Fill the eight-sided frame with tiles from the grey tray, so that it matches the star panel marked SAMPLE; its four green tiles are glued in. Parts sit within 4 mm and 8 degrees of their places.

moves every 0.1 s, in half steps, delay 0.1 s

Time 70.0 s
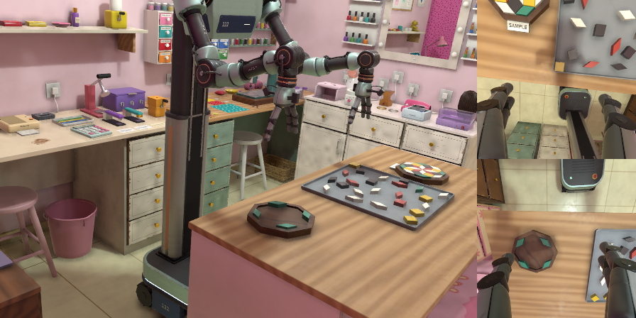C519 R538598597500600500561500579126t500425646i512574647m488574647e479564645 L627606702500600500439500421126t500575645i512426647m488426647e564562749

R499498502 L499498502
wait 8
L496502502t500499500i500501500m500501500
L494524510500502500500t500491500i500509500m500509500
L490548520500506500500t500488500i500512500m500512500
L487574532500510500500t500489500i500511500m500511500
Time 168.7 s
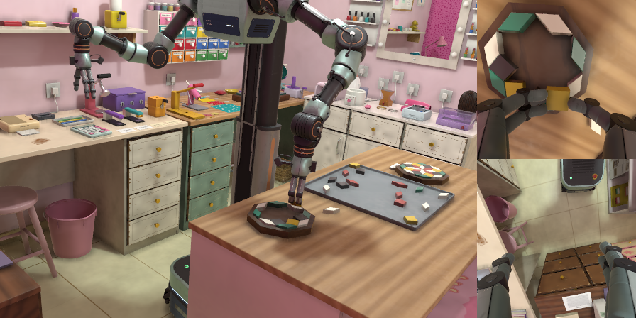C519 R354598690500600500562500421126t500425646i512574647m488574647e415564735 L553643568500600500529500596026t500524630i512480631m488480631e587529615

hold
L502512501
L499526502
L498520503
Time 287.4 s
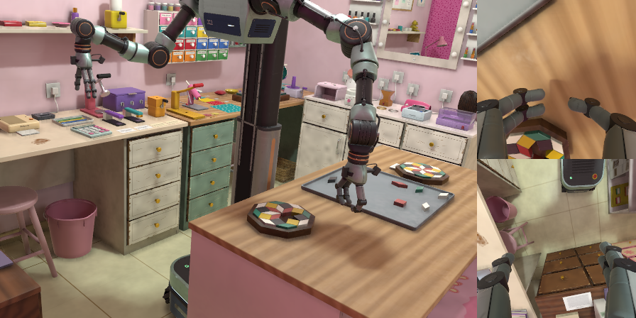C519 R355598691500600500562500421126t500425646i512574647m488574647e415564736 L591643562500600499528499404030t500524630i512477631m488477631e589524615

hold
hold
B494501503
B484504508
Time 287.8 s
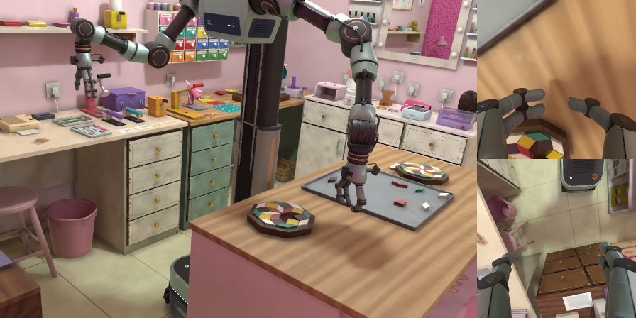C519 R355598691500600500562500421126t500425646i512574647m488574647e415564736 L591643562500600500528500404030t500524630i512477631m488477631e589524615

B472506513
L510498506 B461509519
B452510524
B444512527
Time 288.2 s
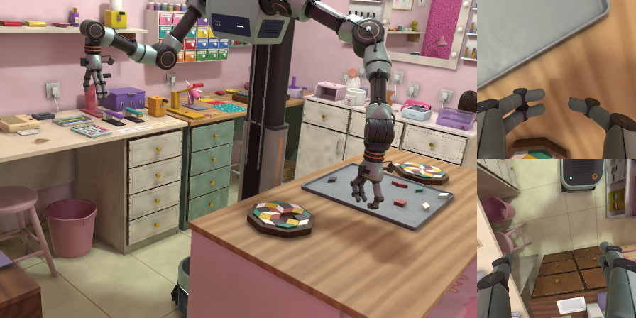C519 R367598689500600500565500424126t500425646i512574647m488574647e425565738 L610643572501600500532500405030t500524630i512477631m488477631e603523622

B438513530
B435514532
B434513533
B435513532
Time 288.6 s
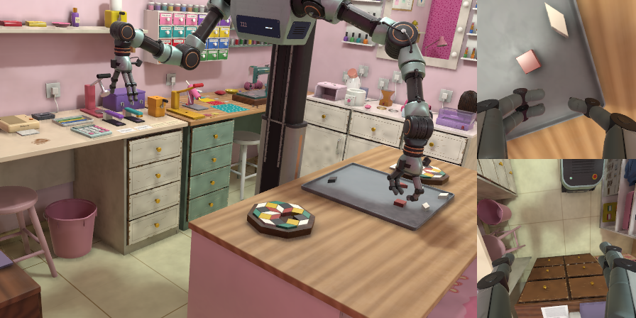C519 R396598689500600500572500430126t500425646i512574647m488574647e446564742 L647643594500600500540500409030t500524630i512477631m488477631e634524643

B439513530
B442512529
B450510525
B459509521
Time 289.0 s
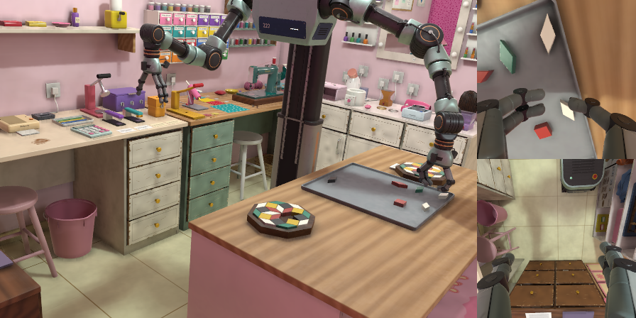C519 R422598692500600500577500437126t500425646i512574647m488574647e468564749 L681643619500600500548500412030t500524630i512477631m488477631e664524667

B469507516
B481504510
hold
hold
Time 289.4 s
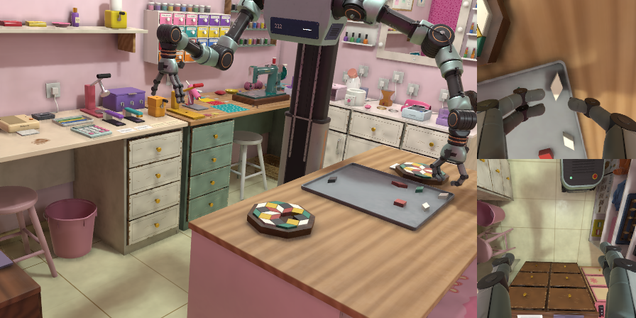C519 R435597694499600500580500440126t500425646i512574647m488574647e480564753 L696643632500600499552500414030t500524630i512477631m488477631e679524681

hold
hold
hold
hold
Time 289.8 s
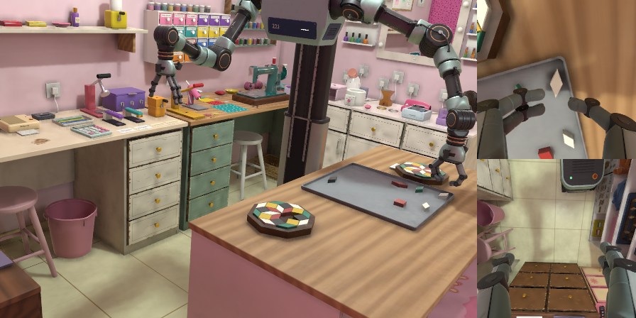C519 R432598693500600500580500440126t500425646i512574647m488574647e480564753 L694642630501600500552500414030t500524630i512477631m488477631e679524681

hold
hold
hold
hold
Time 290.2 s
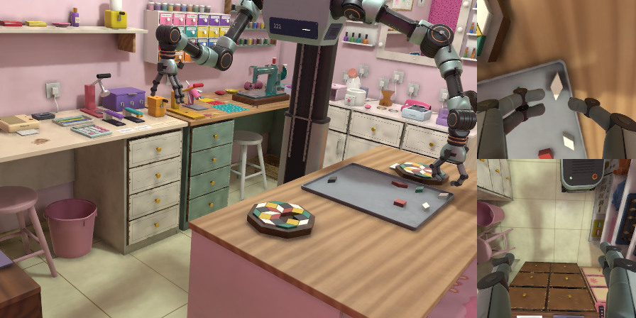C519 R434598694500600500580500440126t500425646i512574647m488574647e480564753 L695643631500600500552500414030t500524630i512477631m488477631e679524681

hold
L505526503
L508552505
L502560508
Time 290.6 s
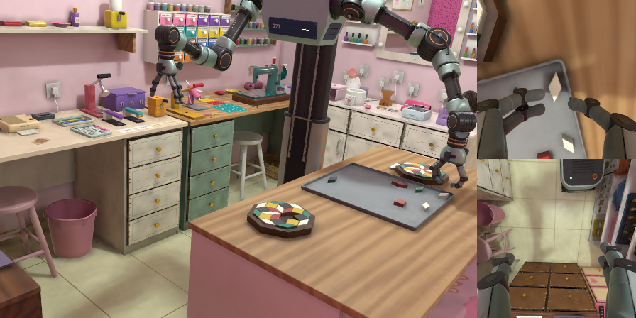C519 R433598693500600500580500440126t500425646i512574647m488574647e480564753 L695646631500600500552500414030t500524630i512477631m488477631e679527682

L500544504
L498522503
L498506503
hold
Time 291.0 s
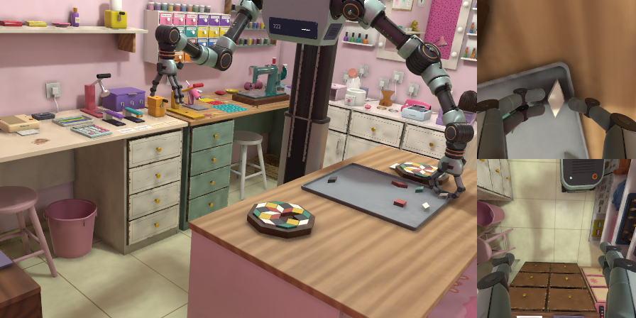C519 R433598693500600500580500440126t500425646i512574647m488574647e480564753 L696654631500600500552500414030t500524630i512477631m488477631e672541684

hold
hold
hold
Lt500495500i500506500m500505500
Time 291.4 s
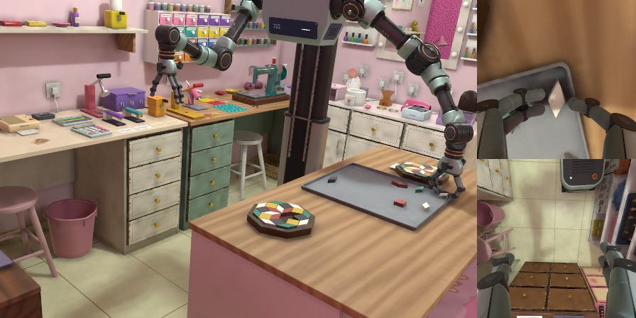C519 R433598693500600500580500440126t500425646i512574647m488574647e480564753 L696654631500600500552500414030t500524630i512477631m488477631e672541684

hold
Lm500505500
Lt500497500i500506500m500505500
Li500506500m500505500
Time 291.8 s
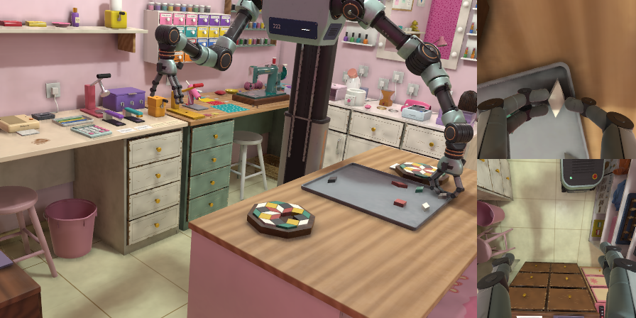C519 R433598693500600500580500440126t500425646i512574647m488574647e480564753 L695654631500600500552500414020t500520630i512482631m488482631e672541684

Lt500497499i500506499m500505500
Lt500499499i500503499m500505500
Lm500501499
Lt500496497i500504498m500503498
Lt500492496i500506497m500505497
Lt500492496m500505497
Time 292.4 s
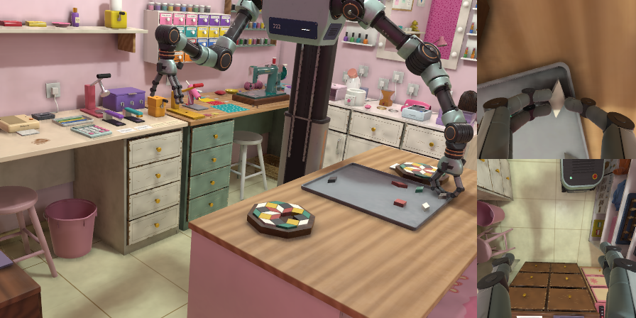C519 R433598693500600500580500440126t500425646i512574647m488574647e480564753 L695654631500600500552500414016t500519630i512486631m488486631e672541684

Lt500491495i500508496m500507496
hold
L499494502
L499482502
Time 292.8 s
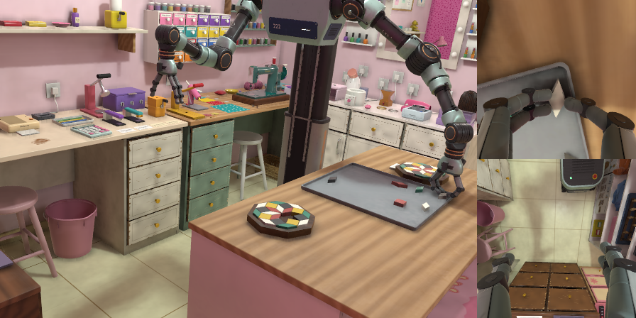C519 R433598693500600500580500440126t500425646i512574647m488574647e480564753 L695654631500600500552500414016t500519630i512486631m488486631e672541684

L502460501
L488446497500502500500
L460442492500504500500
L433456487499508502500
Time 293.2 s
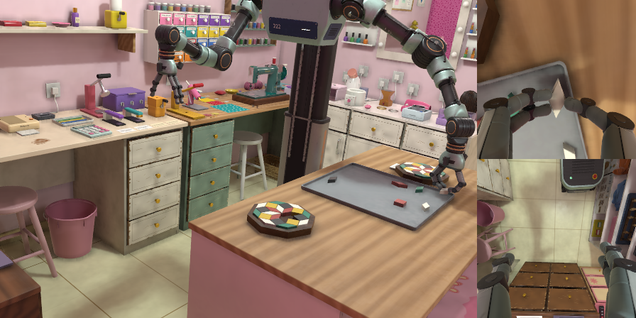C519 R433598693500600500580500440126t500425646i512574647m488574647e480564753 L695648631501600500551500414016t500519630i512486631m488486631e677532684

L415478482501510503500
L407494480502512501500
L403498478500512500500
L409498479500512500500
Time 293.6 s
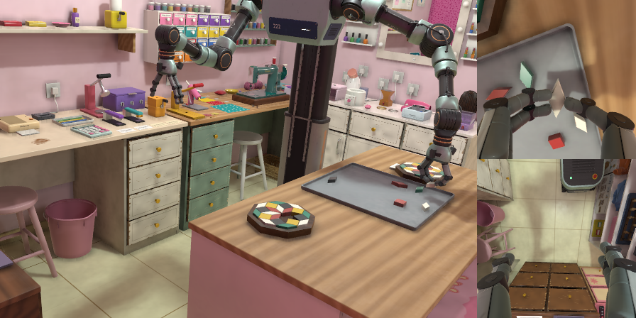C519 R433598693500600500580500440126t500425646i512574647m488574647e480564753 L678643627500600500545500411016t500519630i512486631m488486631e678524679

L406496477499512502500
L414496479499510502500
L431498486500508500500
L454498490500506500500
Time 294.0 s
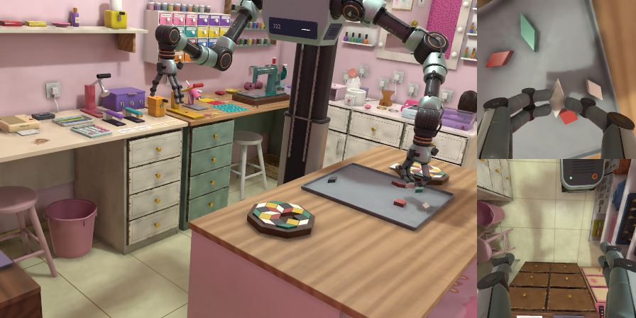C519 R433598693500600500580500440126t500425646i512574647m488574647e480564753 L659643621500600500537500407016t500519630i512486631m488486631e675532680

L479498496
hold
hold
hold
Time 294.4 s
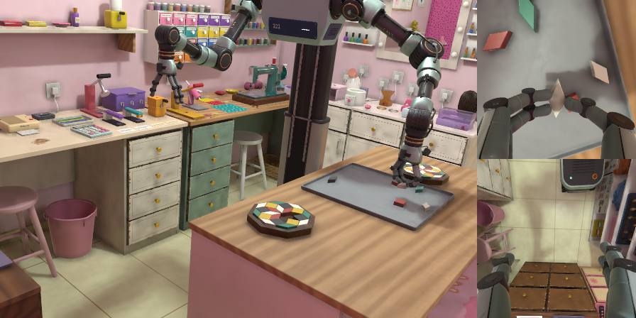C519 R433598693500600500580500440126t500425646i512574647m488574647e480564753 L653643620500600500535500406016t500519630i512486631m488486631e673536680

L501496503
hold
hold
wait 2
L502498504 B502500499
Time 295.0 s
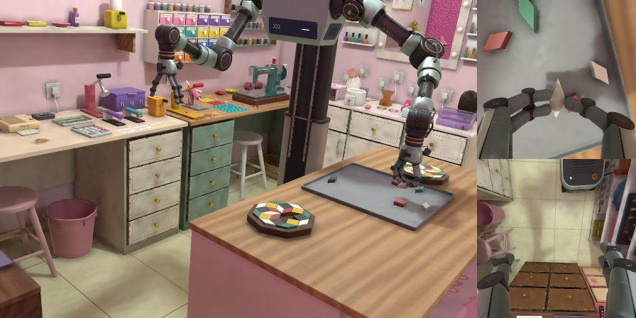C519 R433598693500600500580500440126t500425646i512574647m488574647e480564753 L653643620500600500535500406016t500519630i512486631m488486631e673536680

B509498495
B520495490
B531492485
B541490480
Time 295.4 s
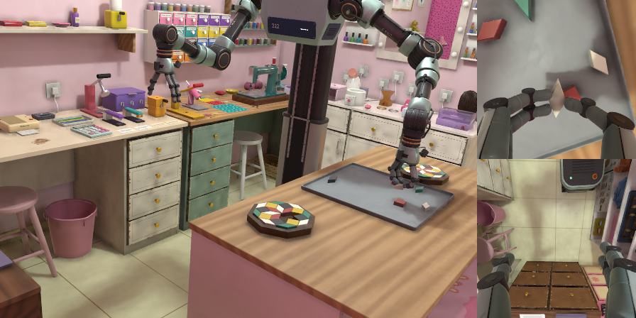C519 R429597694499600500579500438126t500425646i512574647m488574647e477564752 L647643615499600500533500406016t500519630i512486631m488486631e669536676

B548487476
B555485472
B559484470
L500496504 B562484469
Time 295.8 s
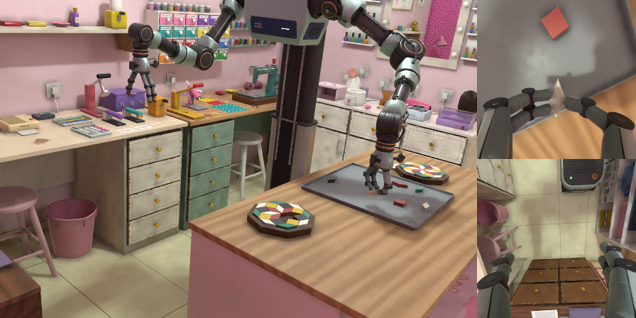C519 R405598690500600500574500433126t500425646i512574647m488574647e460564746 L618643596500600500526500403016t500519630i512486631m488486631e647536657

L501496506 B563483468
B561483469
B558484471
B554486473
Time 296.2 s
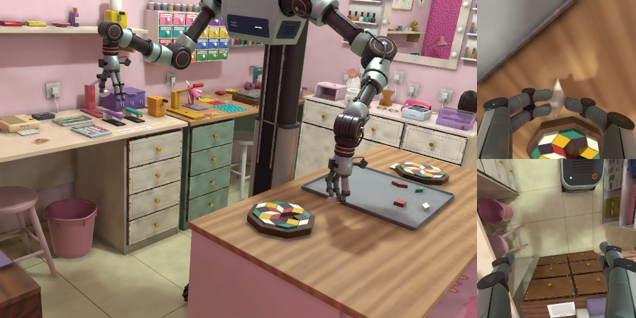C519 R377598689500600500567500426126t500425646i512574647m488574647e437564740 L580643576500600500517500401016t500519630i512486631m488486631e615536635

B546488476
B539490480
B529492485
B519495490
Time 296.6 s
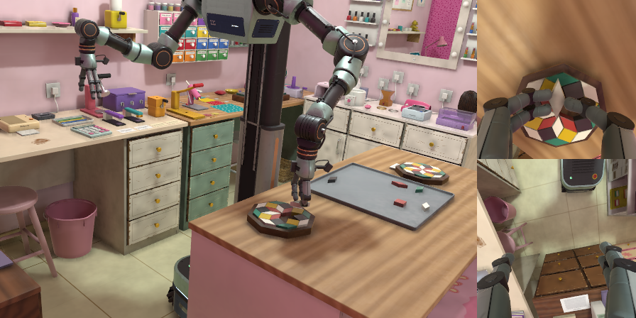C519 R358598691500600500562500422126t500425646i512574647m488574647e420564737 L552643564500600500510500401016t500519630i512486631m488486631e590536619

B508498496
hold
hold
hold
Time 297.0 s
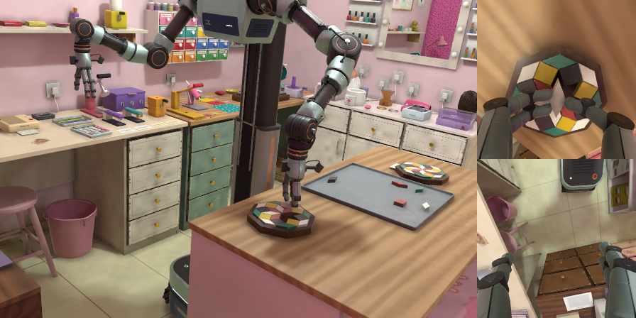C519 R355598691500600500561500421126t500425646i512574647m488574647e415564737 L548643563500600500509500400016t500519630i512486631m488486631e583535616

hold
hold
hold
hold
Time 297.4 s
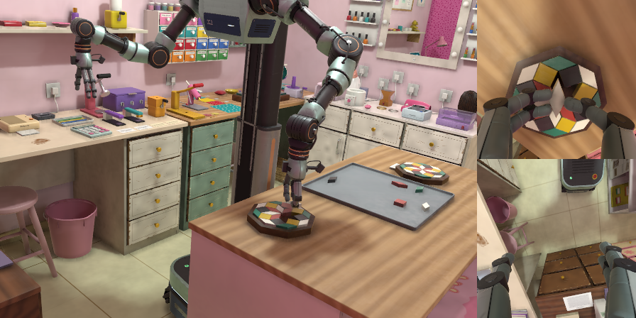C519 R354598691500600500562500421126t500425646i512574647m488574647e415564736 L548643562500600500509500400016t500519630i512486631m488486631e583536616

hold
hold
hold
L503512502500498500500
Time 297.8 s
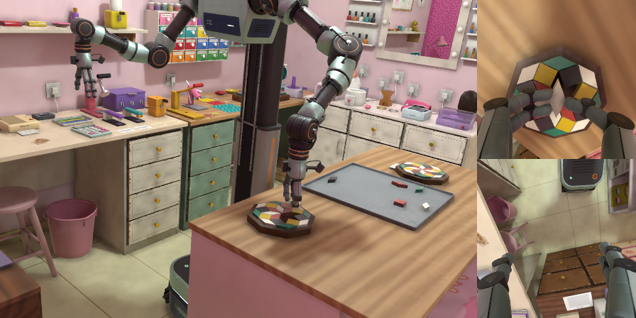C519 R355598691500600500562500421126t500425646i512574647m488574647e415564736 L548643563500600500509500400016t500519630i512486631m488486631e583536616

L508526503500494500500
L505520503
hold
hold
